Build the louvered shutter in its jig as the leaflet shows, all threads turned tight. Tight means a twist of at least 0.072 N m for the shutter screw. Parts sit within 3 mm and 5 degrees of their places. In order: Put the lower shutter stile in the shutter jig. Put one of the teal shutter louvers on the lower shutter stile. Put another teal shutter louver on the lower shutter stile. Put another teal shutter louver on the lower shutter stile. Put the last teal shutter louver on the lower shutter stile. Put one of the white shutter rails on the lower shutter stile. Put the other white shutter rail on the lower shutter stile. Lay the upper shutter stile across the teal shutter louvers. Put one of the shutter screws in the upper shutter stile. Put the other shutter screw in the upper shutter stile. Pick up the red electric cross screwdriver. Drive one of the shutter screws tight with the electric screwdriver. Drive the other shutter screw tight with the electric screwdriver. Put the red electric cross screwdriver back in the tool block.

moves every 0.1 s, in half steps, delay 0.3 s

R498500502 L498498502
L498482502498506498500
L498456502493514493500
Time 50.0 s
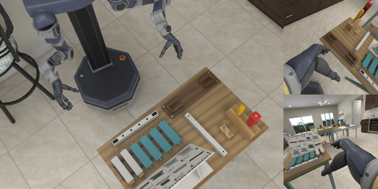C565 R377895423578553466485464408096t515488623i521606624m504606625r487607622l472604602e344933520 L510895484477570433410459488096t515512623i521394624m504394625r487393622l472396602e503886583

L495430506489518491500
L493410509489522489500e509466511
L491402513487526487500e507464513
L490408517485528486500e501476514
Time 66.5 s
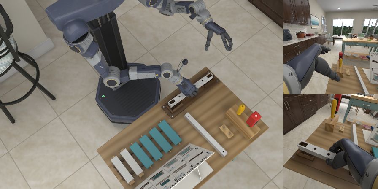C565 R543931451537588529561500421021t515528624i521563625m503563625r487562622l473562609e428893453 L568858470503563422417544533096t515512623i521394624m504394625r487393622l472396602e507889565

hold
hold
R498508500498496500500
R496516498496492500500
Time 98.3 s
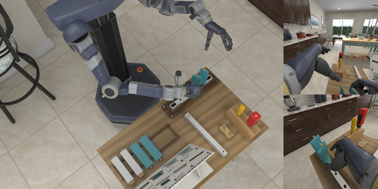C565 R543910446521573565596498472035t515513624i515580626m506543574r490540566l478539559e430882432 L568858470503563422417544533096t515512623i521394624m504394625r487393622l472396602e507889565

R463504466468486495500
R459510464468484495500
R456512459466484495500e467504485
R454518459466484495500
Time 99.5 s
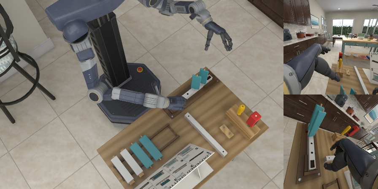C565 R518917417519598506597480514036t515512625i515582626m506543575r490540567l478539559e411887428 L568858470503563422417544533096t515512623i521394624m504394625r487393622l472396602e508889565

R441522444468484495500
R440520442468484495500
R438522439468484495500
R436520435466484495500
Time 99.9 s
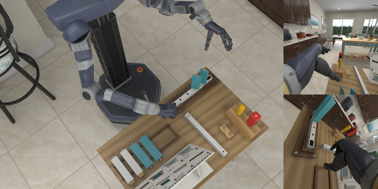C565 R506922404524596484594481530036t515512625i515582626m506543575r490540567l478539559e401890431 L568858470503563422417544533096t515512623i521394624m504394625r487393622l472396602e508889565

R435520431466484495500
R433518429468482495500
R433518429468482495500
R435518431468484495500e476496500
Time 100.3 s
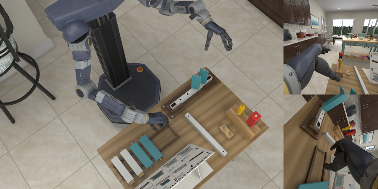C565 R493927390532588464588487545036t515512625i515582626m506543575r490540567l478539559e393892436 L568858470503563422417544533096t515512623i521394624m504394625r487393622l472396602e507889565

R447522444468486495500e482498502
R466524462472486495500
R482516482482490496500
hold
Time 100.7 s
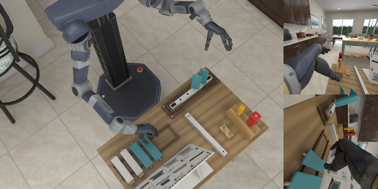C565 R479930374541576449581495558036t515512625i515582626m506543575r490540567l478539559e387892438 L568858470503563422417544533096t515512623i521394624m504394625r487393622l472396602e507889565

R498500500
hold
hold
R500514500500500502500
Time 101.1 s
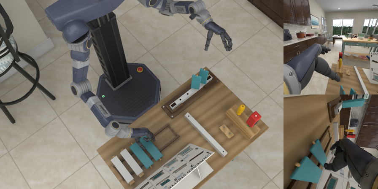C565 R476933370546569444578499563036t515512625i515582626m506543575r490540567l478539559e386893439 L568858470503563422417544533096t515512623i521394624m504394625r487393622l472396602e507889565

R502528498
R502530498
R500528500
R498526502
R498522502
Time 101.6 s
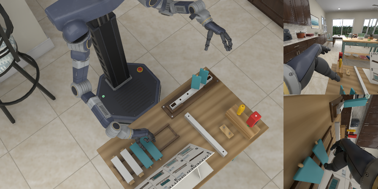C565 R476936369545570444578500563036t515512625i515582626m506543575r490540567l478539559e387893438 L568858470503563422417544533096t515512623i521394624m504394625r487393622l472396602e507889565

R498512500
hold
hold
hold
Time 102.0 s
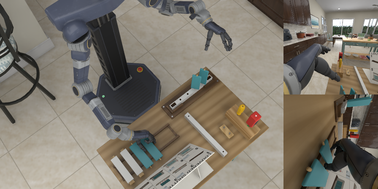C565 R477942369545570444578500563036t515512624i515582626m506543575r490540567l478539559e388893438 L568858470503563422417544533096t515512623i521394624m504394625r487393622l472396602e507889565

Rt500506500i500495500
hold
Ri500495500
Rt500505499i500495499m500500499r500500499
Rt501518497i502482497m500500497r500500497l501500498
Rt502530492i503470492
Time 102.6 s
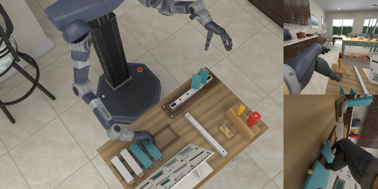C565 R476943369545570444578500563031t515515625i515579626m506543575r490540567l478539559e388893438 L568858470503563422417544533096t515512623i521394624m504394625r487393622l472396602e507889565

Rt502532491i503468491m500500497r500500497l501500497
Rt502531492i503470492m500500497r500500497
Rt501527494i504473494m500500497r500500497l500500498
Rt501522495i504478495m500500497r500500497l500500498
Rt500517497i503483497m500500497r500500497l500500498
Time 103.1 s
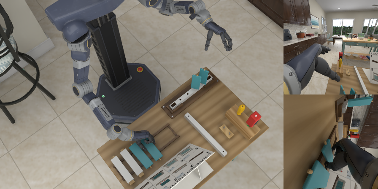C565 R476943369545570444578500563027t516518624i514576625m506543571r490540563l479540557e388893438 L568858470503563422417544533096t515512623i521394624m504394625r487393622l472396602e507889565

R500484502t500510499i502489499m500500497l500501498
R500456502t500508499i501492499m500500497r500501497l500501498
R500444504504504502500t500507499i501493499m500500497r500501498
R503450506514508503500t500509499i500492499m500501498r500501499l500501499
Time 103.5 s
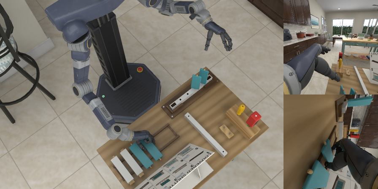C565 R477943369545570444578500563028t515517624i515577625m506544567r490540560l479540554e388893438 L568858470503563422417544533096t515512623i521394624m504394625r487393622l472396602e507889565

R513464515522510504500t500512498i501488498r500502499l500501499e496488478
R525474529530512505500t501517497i502484497m500501499
R534478542532514505500i502484497
R539480550534516505500t501517497i501484497r499501499l500500499
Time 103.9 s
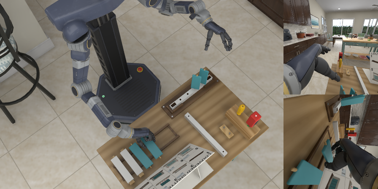C565 R477932370541574447580497559029t515517624i515577625m506544564r490541558l478541552e387892437 L568857470503563422417544533096t515512623i521394624m504394625r487393622l472396602e507889565

R543478555534516505500i501483497
R546478557534516505500
R546480557534516505500
R546478557534516505500
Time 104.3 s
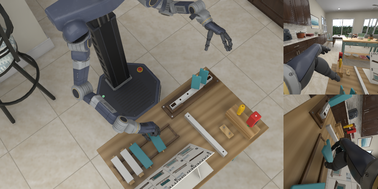C565 R485928380533587463587488548029t515517624i515576625m506545563r490543556l478542551e389891434 L568858470503563422417544533096t515512623i521394624m504394625r487393622l472396602e507889565

R547476555532516505500t501516497i501485497m500500499
R547476555532516505500e526488479
R545476555534516505500
R545476555534516505500
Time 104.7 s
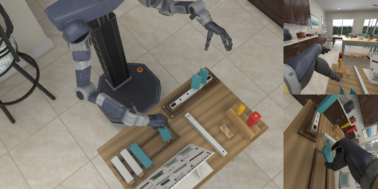C565 R495924393525595483592482534029t515517624i515576625m506545563r490543556l478542551e394890431 L568858470503563422417544533096t515512623i521394624m504394625r487393622l472396602e507889565

R545476555534516505500
R545474555534516505500
R545472555534516505500
R545472555532516505500
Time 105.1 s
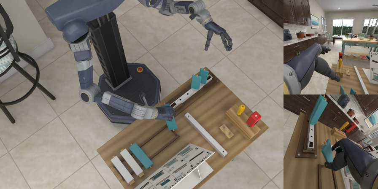C565 R506919406519598505596480517029t515517624i514577625m506545562r490543556l478542551e400887427 L568858470503563422417544533096t515512623i521394624m504394625r487393622l472396602e507889565

R546472557532516505500
R546470557534516505500
R546472559534516505500e537488496
R544472559532516503500
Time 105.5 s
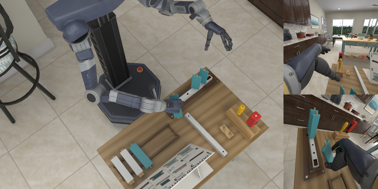C565 R516913419516595527599483501029t515517624i514577625m506545562r490543556l478542551e408885426 L568858470503563422417544533096t515512623i521394624m504394625r487393622l472396602e507889565

R542478557532516505500
R541482554534516505500
R534492546532516505500
R521510530532516505500
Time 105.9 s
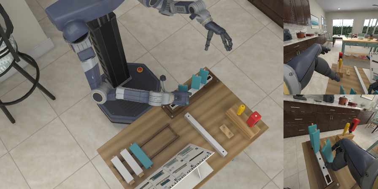C565 R527907433517586548598489485029t515517624i514577625m506545562r490543556l478542551e416883425 L568858470503563422417544533096t515512623i521394624m504394625r487393622l472396602e507889565

R510516517524512502500
hold
R498500504502502500500
R498498502
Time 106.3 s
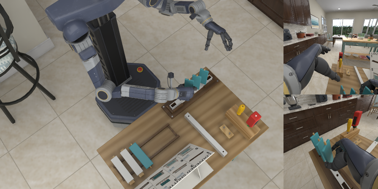C565 R534907442520573565596499472029t515517624i514577625m506545562r490543556l478542551e422884428 L568858470503563422417544533096t515512623i521394624m504394625r487393622l472396602e507889565

hold
hold
hold
hold
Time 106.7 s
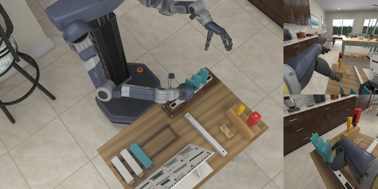C565 R534908443520572567596500471029t515517624i514577625m506545562r490543556l478542551e422884429 L568858470503563422417544533096t515512623i521394624m504394625r487393622l472396602e507889565

R496498500
hold
R496498500
R496498500
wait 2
R494506501500498500500t500515498i503485498
R492512501
R494514501500498498500
R496512502
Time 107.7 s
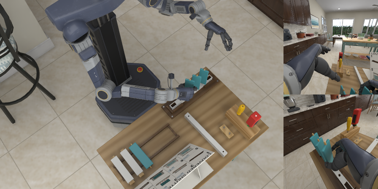C565 R534908442521572566596500471029t515517624i514577625m506545562r490543556l478542551e422884429 L568858470503563422417544533096t515512623i521394624m504394625r487393622l472396602e507889565

R498512502500500500500
R498512500
R498512500
R498512500
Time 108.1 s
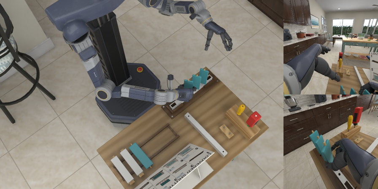C565 R533911443520572567596499472029t514517624i516577625m506545562r490543556l478542551e421885430 L568858470503563422417544533096t515512623i521394624m504394625r487393622l472396602e507889565

R498506500
hold
R496502502t501515498i500486498
hold
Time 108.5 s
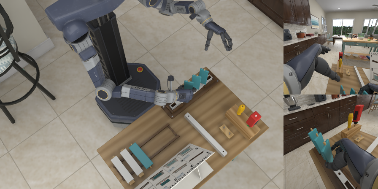C565 R533913443520572567596500472029t514517624i516576625m506545562r490543556l478542551e421886431 L568858470503563422417544533096t515512623i521394624m504394625r487393622l472396602e507889565

Rt501511498i500489498
Rt500503500i501496500
Rt499499500i501500500
Rt499497500i501502500
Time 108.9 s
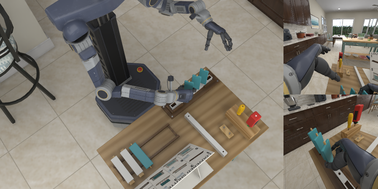C565 R533914443520572567596500472029t515517625i515577626m506545562r490543556l478542551e421886431 L568858470503563422417544533096t515512623i521394624m504394625r487393622l472396602e507889565

Rt499497500i500503500
Rt500496500i500504500
Rt500495500i499505500m500499505r500499502l501499504
Ri499503500m500499506r500498506l500499503
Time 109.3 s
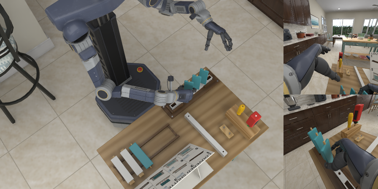C565 R533914443520572567596500472032t515515625i516579626m506545562r490543556l478542551e421886431 L568858470503563422417544533096t515512623i521394624m504394625r487393622l472396602e507889565

Rm500501507r500499504l501498506
Rm500500506l500499503
Rm500500505r500500502l500500503
Rm500499504l500500502
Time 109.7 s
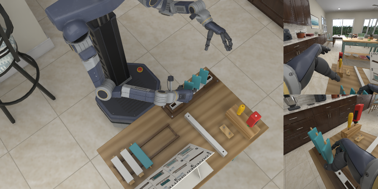C565 R533914443520572567596500472039t515510625i515584626m506544567r490541560l478540554e421886431 L568858470503563422417544533096t515512623i521394624m504394625r487393622l472396602e507889565

Rr500500502
Rr500500502
Rr500500502l501500501
R496496498t500502500i500499500r500499503l501500501
R492482481t500506500i500494500r500499501
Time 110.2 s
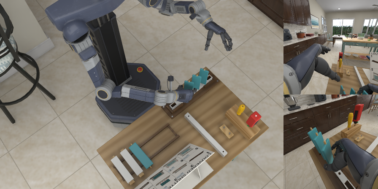C565 R533914443520572567596500472039t515509625i515584626m506544574r490541563l478539558e421886431 L568858470503563422417544533096t515512623i521394624m504394625r487393622l472396602e507889565

R488468465498498500500t500502500i500499500r500499501
R482470462490494497500t501507499i501492499m500500499
R476480463480488496500t500498500i500502500m500500501r500500501e491486475
R466492460474484495500t500498500
R457504453473482493500m500500501
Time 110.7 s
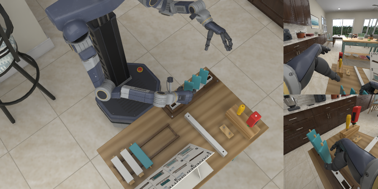C565 R532911439520572566596499472034t515513625i515580626m506544574r490540565l479539559e421885429 L568858470503563422417544533096t515512623i521394624m504394625r487393622l472396602e507889565

R449512449471480493500
R443516444470480495500
R442520442470482495500
R442520442471482493500
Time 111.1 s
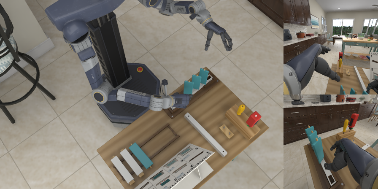C565 R525909429516582554598492484036t515512624i515582626m506543575r490540566l479539559e417883425 L568858470503563422417544533096t515512623i521394624m504394625r487393622l472396602e507889565

R442520442471482493500
R440520440470482495500e467498491
R440520440470480495500e467496491
R442520440470480495500e470498495
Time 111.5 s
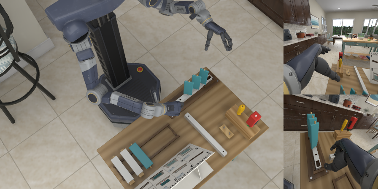C565 R513914415514592536599485501036t515512624i515582626m506543575r490540566l479539559e410884424 L568858470503563422417544533096t515512623i521394624m504394625r487393622l472396602e507889565

R442520440470482495500e472500497
R440518438470482495500e470500497
R438518437471482493500e472498497
R438516435469482493500
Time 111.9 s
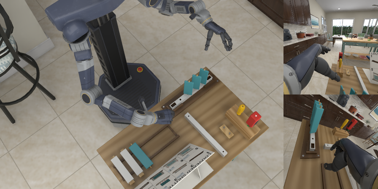C565 R500919401515597517597482518036t515512624i515582626m506543575r490540566l479539559e403885423 L568858470503563422417544533096t515512623i521394624m504394625r487393622l472396602e507889565

R438518435468482495500
R436518433470480495500
R437516431470480495500
R437518431468482495500
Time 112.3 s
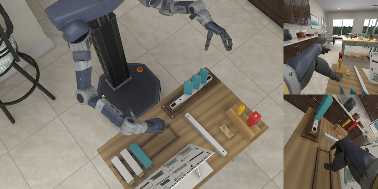C565 R487923386519598496592484535036t515512624i515582626m506543575r490540566l479539559e396885424 L568857470503563422417544533096t515512623i521394624m504394625r487393622l472396602e507889565

R436520435468482495500
R442522440471482493500
R457524453473482493500
R469526469474484495500
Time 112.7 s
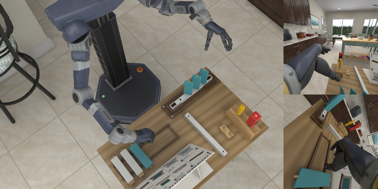C565 R474927370525594477585490551036t515512624i515582626m506543575r490540566l479539559e391884423 L568858470503563422417544533096t515512623i521394624m504394625r487393622l472396602e507889565

R483516486482490498500
R494504497e494498497
hold
hold
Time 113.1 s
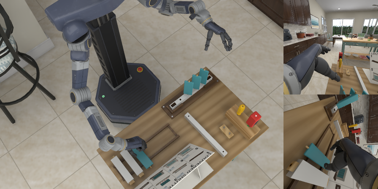C565 R464932359533586462577498563036t515512624i515582626m506543575r490540566l479539559e389883423 L568858470503563422417544533096t515512623i521394624m504394625r487393622l472396602e507889565

hold
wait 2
R502498502
hold
hold
